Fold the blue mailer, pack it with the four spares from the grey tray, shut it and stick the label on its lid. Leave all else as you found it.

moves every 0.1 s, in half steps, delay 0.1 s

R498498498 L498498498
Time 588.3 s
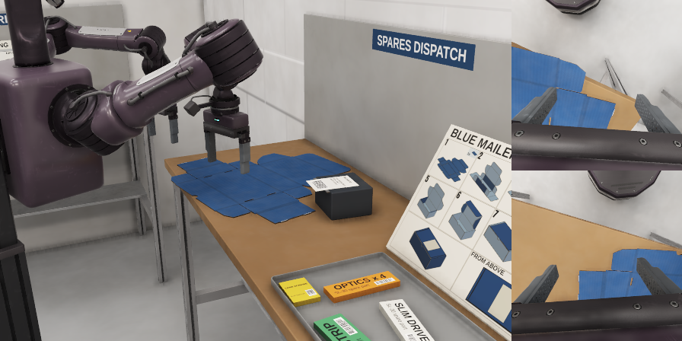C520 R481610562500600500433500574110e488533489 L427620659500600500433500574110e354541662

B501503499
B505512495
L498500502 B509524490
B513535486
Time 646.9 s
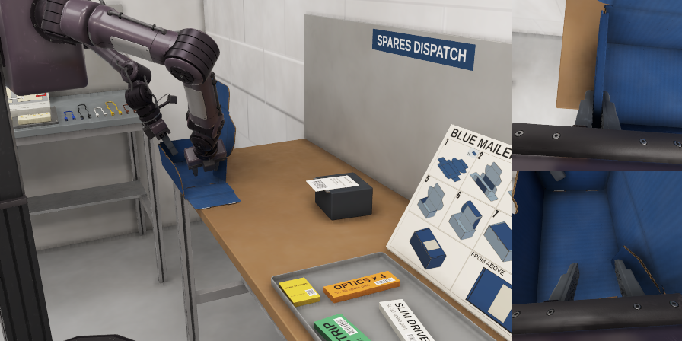C520 R458642646489570571595486529050e466542540 L430641688541590515535500406009e354546731

R477498426500500500460
R487496406
R492492397
R492486397500498504464
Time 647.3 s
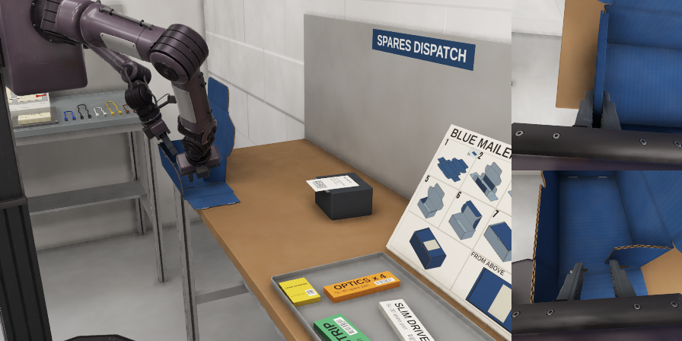C520 R455641629489570570595486529029e461539528 L430641687541590515534500406009e354546731

R481484402497496508500
R466484412497496508500
R448492435497496506500
R431500463497498506500
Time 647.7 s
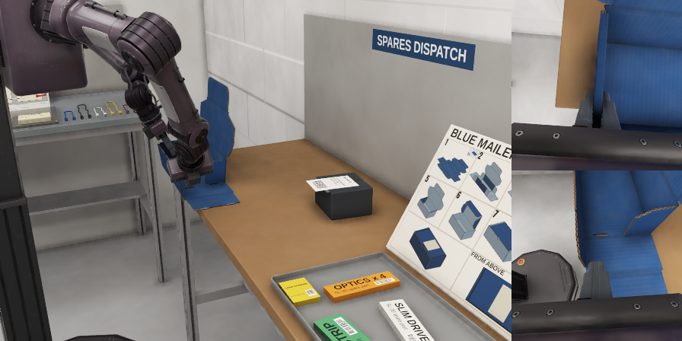C520 R449638608485571569595491531000e451532512 L430641687541590515534500406009e354546731

R433510504497498506500
R450518545
R486518563500498504500
R527510553498498504500
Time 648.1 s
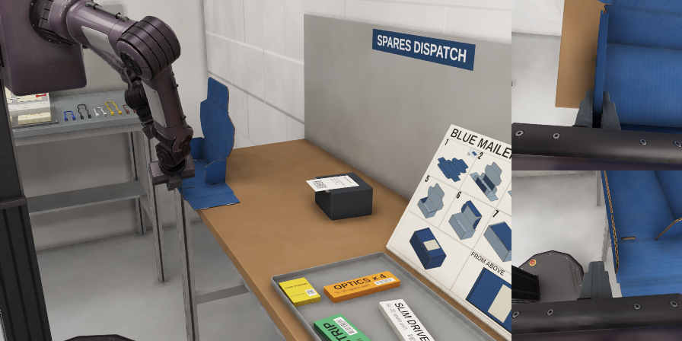C520 R437640612481571568594495532000e451533513 L430641687541590515534500406009e354546731

R548502543
R548500543500500502500
R535498552
R518498562
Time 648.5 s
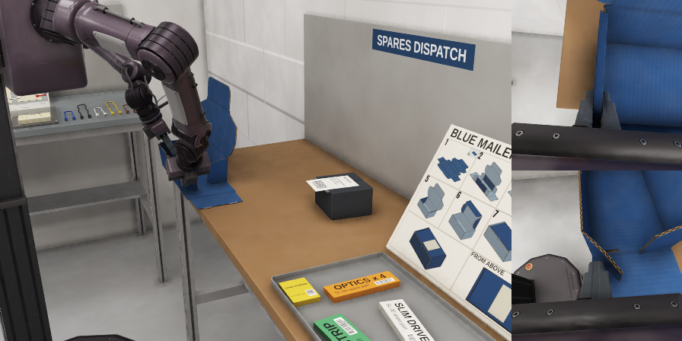C520 R447642622479571567594497533000e457537521 L430641688541590516536500407009e354546731

R498498566
R478498564
R463498553
R455500534
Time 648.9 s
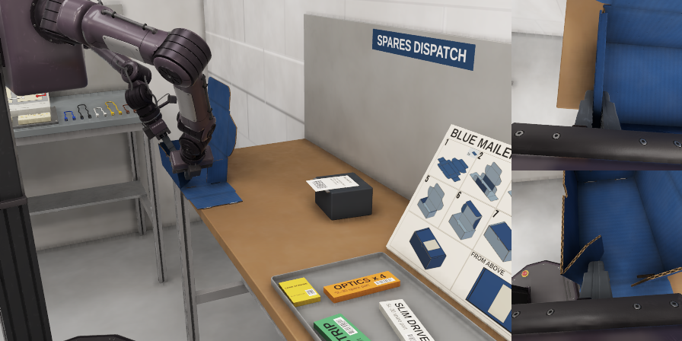C520 R446641636479571567594497533000e462541531 L430641688541590516535500406009e354546731

R464498517
R481498506
hold
hold
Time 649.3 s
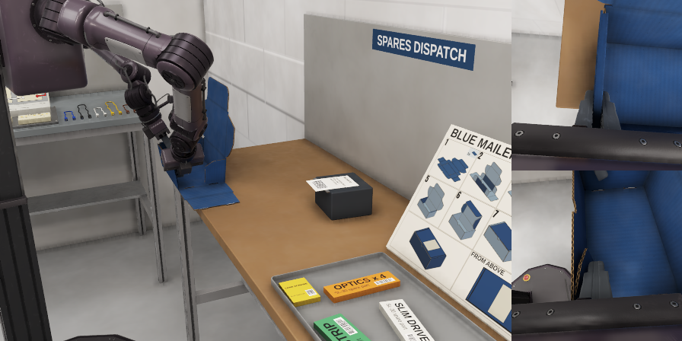C520 R440641639479571567594497533000e463544535 L430641687541590515534500406009e354546731

R498500498
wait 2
R496502496
hold
R498500498
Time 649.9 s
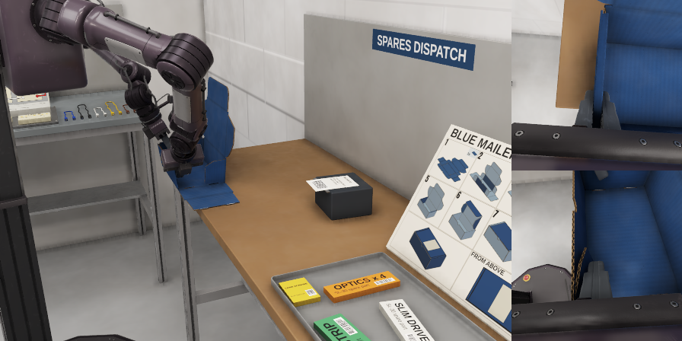C520 R440642639479571568594497533000e463544535 L430641687541590515534500406009e354546731

hold
hold
R522498482500502496500
R546496462501502492500
R548492440499502490500
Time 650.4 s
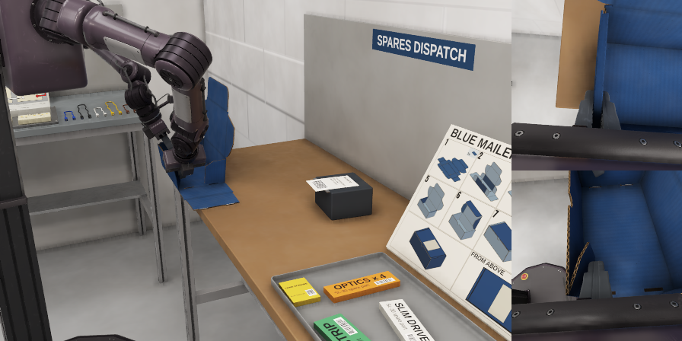C520 R444642636481571568595495532000e463543533 L430641687541590515534500406009e354546731

R535488427497508494500
R516486437494534503500
R498484454493560515500
R490484459492572521500
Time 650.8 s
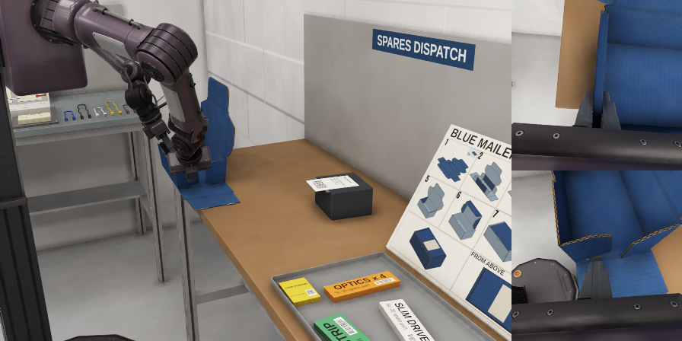C520 R450639623493574567599496515000e457537521 L430641687541590515534500406009e354546731

R490484461494576524500e475490470
R481494466500578522500e484500480
R474504473504578520500e494520499
R466514479510578519500
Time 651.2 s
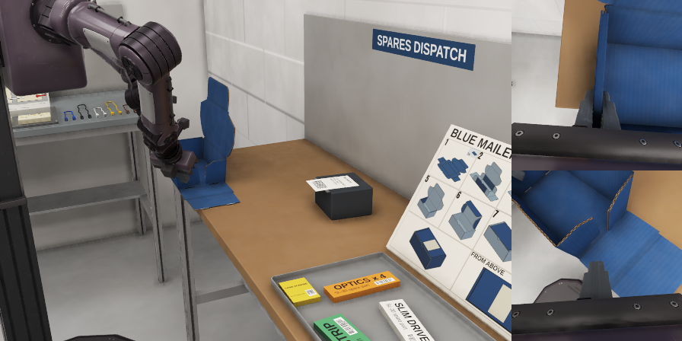C520 R447637614518576562590513458000e451536513 L430641687541590515534500406009e354546731

R461522484515576515500
R463534486515570515500
R474544494513558511500
R502564504508534505500
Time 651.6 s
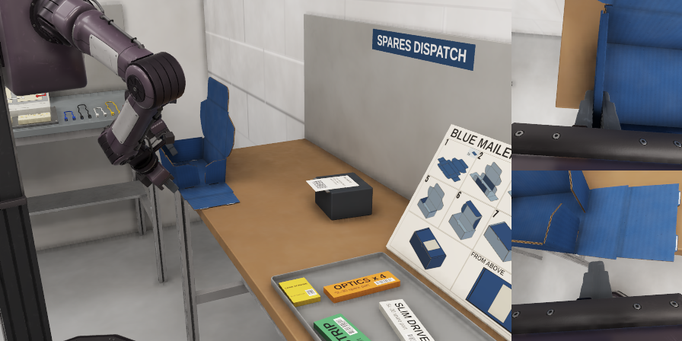C520 R440643611540575553552529419000e451550519 L430641687541590515534500406009e354546731

R525576514502512502500
R539562518500502500500
R541536516500500500500e512502519
R526504502503498506500e514476495
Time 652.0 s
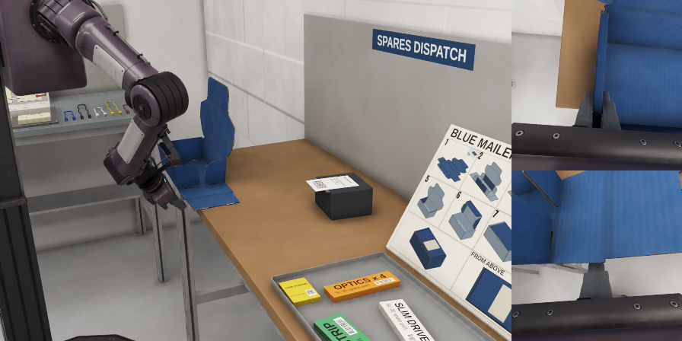C520 R446657614545574550542532415000e450561527 L430641687541590515534500406009e354546731

R509476493505494513500
R501464490505494514500
R499462494505494514500
R498462498507494515500
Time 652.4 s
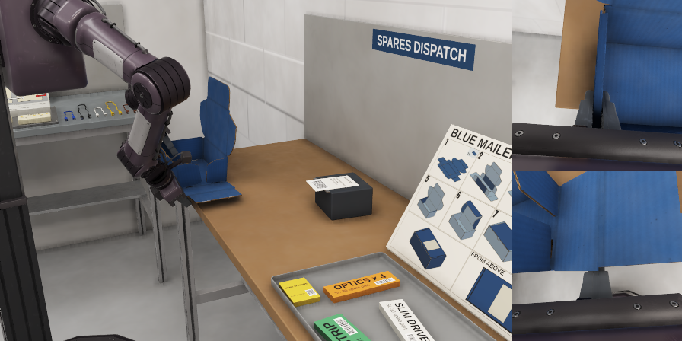C520 R448653613536576554542538418000e452553523 L430641687541590515535499406009e354546731

R498462504507494513500
R497464508507494513500
R495464512507494515500
R492466517507494515500
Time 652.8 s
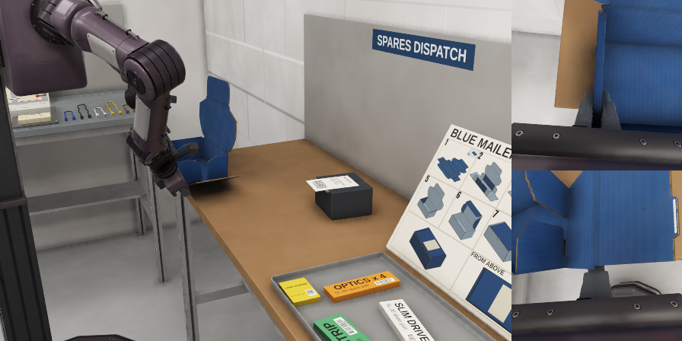C520 R448645614526577559541547422000e451544517 L430641687542590514535498406009e353546731

R492468519507494515500
R492472521507494515500
R490474525507494513500
R487478529507494513500
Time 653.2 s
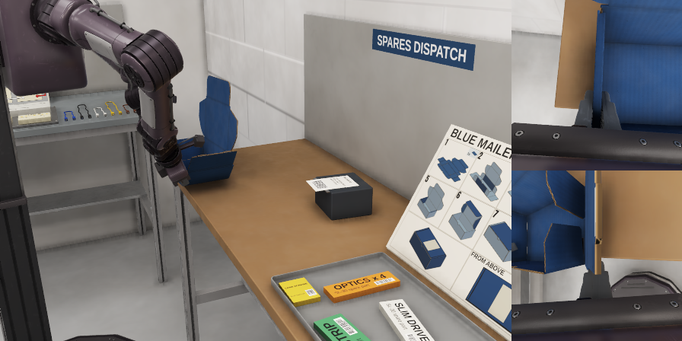C520 R447639618514576563539555426000e451540515 L430641687542590514535498406010e353546731

R493478528507494513520
R520458520505496509500
R547436514502500502540
R553436515500502498540
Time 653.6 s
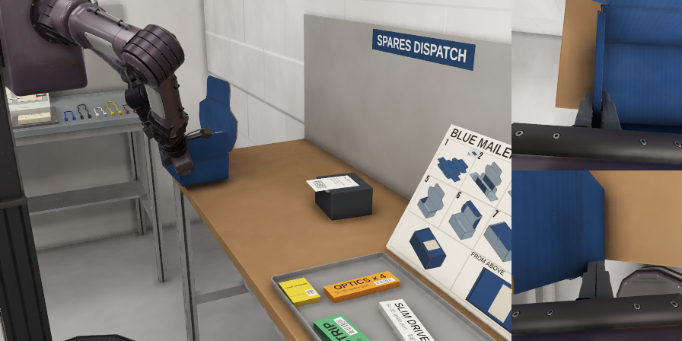C520 R449632623506574567537560429007e451537515 L430641688542590515535499406009e353546731

R548448523498502496536
R535472529487504493500
R519494532475506488515e547510559
R509508535469506485500
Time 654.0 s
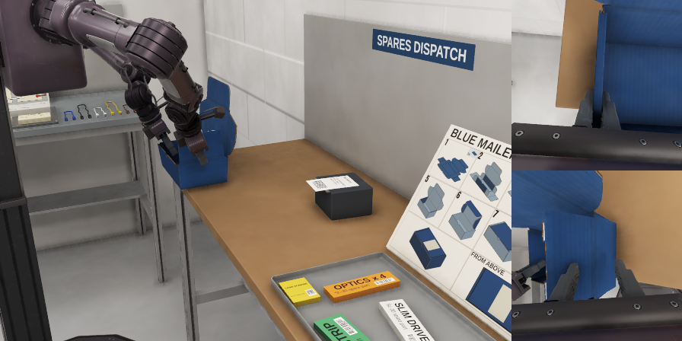C520 R458623628511578561537554424056e453534516 L430641687541590516535500406009e354546731

R501514534465506487500
R497520530465508487500
R496524526467508483500
R494530518471508483500
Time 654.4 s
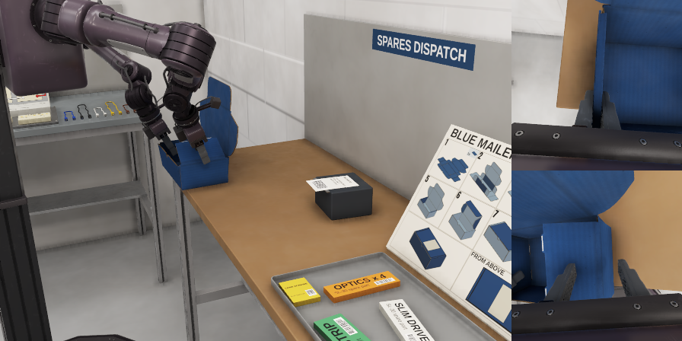C520 R459626635522589539538530412058e465538535 L430641688541590516536501407009e355546731

R495534512473508483505
R496538502475506486500
R496538498477506488500
R496526496485504493500
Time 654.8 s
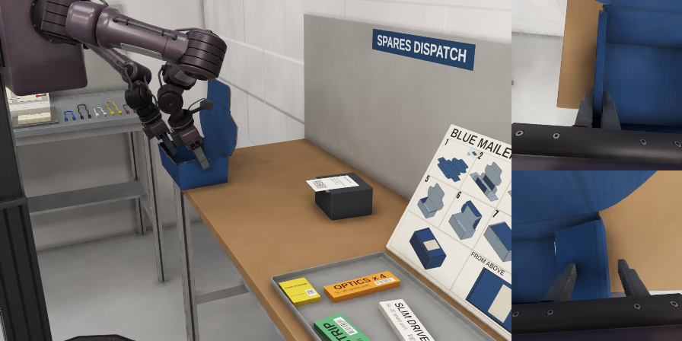C520 R458633637533592521536508407058e470544557 L430641688541590516535501407009e355546731

R496512496494500497505
R499504494498500498497
hold
hold
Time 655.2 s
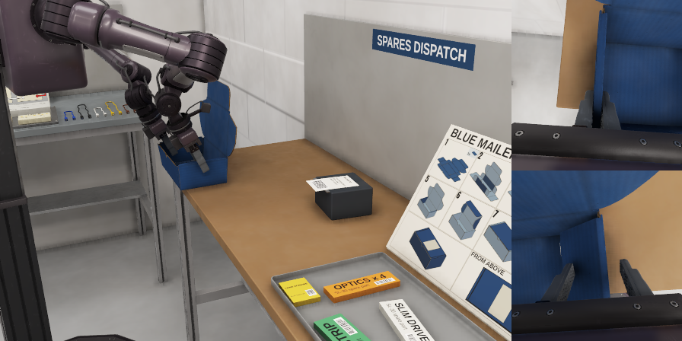C520 R458635637536592517535504406063e469546564 L430641688541590516535500406009e354546731

hold
hold
hold
hold
R500516496488502495482
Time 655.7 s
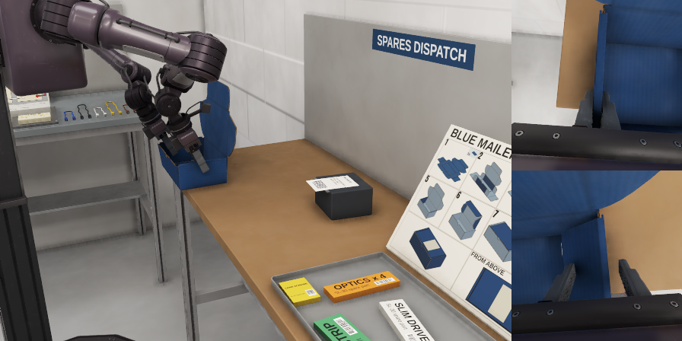C520 R458635637536592517535503406060e469546564 L430641688541590516535500406009e354546731

R501530494479504488480
R501534494477504484500e486514585
R503526490477504484500e486502585
R507510487485498487500e493490556
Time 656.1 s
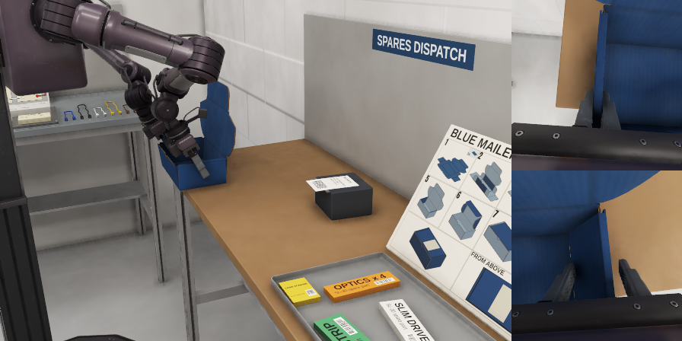C520 R458641636544590504532488406054e467549575 L430641687541590515535500406009e354546731

R510498483493494491460e502482520
R507494487496494496500e504486504
Re500498500
R500500496
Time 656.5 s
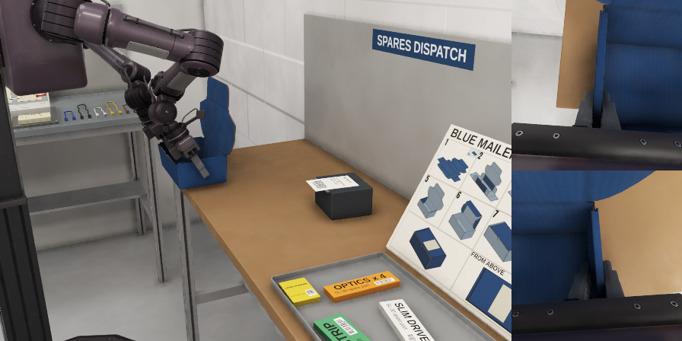C520 R459641634548587501535482408017e467547582 L430641688542590515535500406009e354546731

hold
hold
R500502496498502500500
R498502502517500508500e514478463
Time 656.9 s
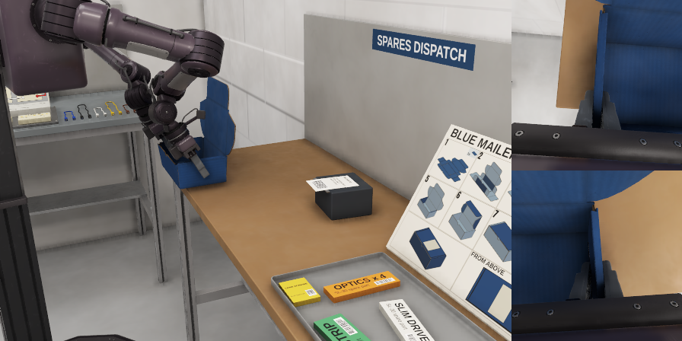C520 R459641634548588503535484408015e468547581 L430641688542590515535499406009e354546731

R497502508533500513500e520476414
R500500504521502508500e508496438
R500498498502502500500
hold
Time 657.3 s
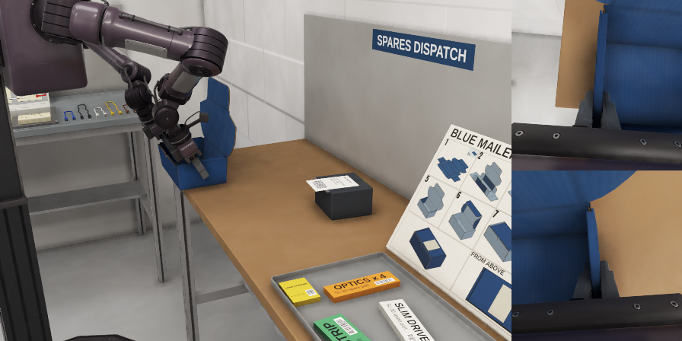C520 R459642634542589517535501406009e470544568 L430641687541590515535500406009e354546731

R498496504498500500497
R498498502500500500500
R498498498
hold
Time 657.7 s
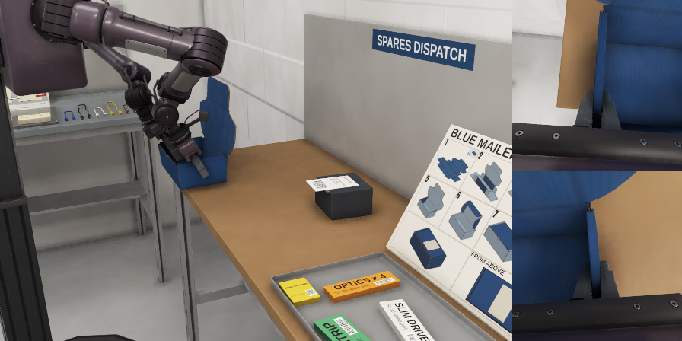C520 R459641635543589516535499406009e470544569 L430641688541590515535500406009e354546731

hold
R498498500
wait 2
R502494516500496500500 L497496510500498500500
R509490533500492500500 L494490522500494500500
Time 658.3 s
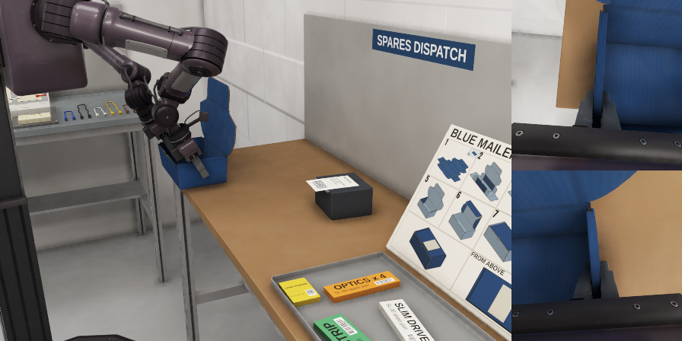C520 R459641635543589516535499407009e470544569 L430641688541590515535500406009e354546731

R514484547502488500500 L493484531500490500500
R517482556502486500500 L492484537500488500500
R516488560502486500500 L492488539502486502500
R517494558502486500500 L492496537502486502500
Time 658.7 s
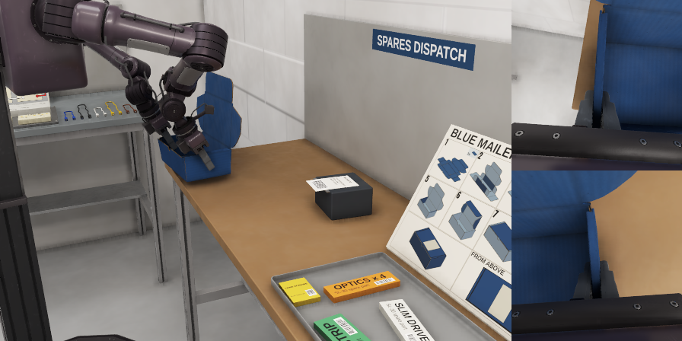C520 R463639646541589519544499410009e470542573 L429638696540590519544500410009e350544732

R515498550502488500500 L495498532500488500500
R511498537502490500500 L496498524500492500500
R504496520 L497498512
hold
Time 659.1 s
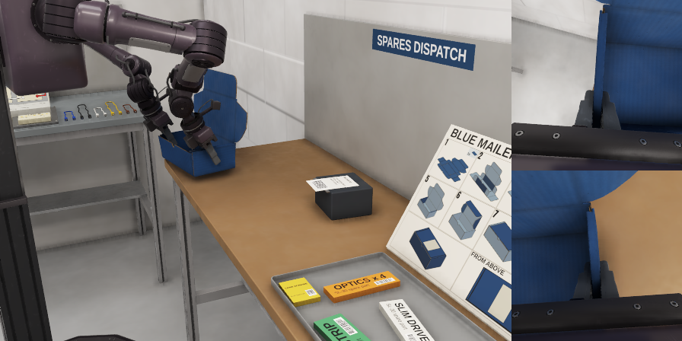C520 R466639656539589523552499415009e470541579 L428638703538590522552500414009e348543733

hold
hold
B501496498
B503486489
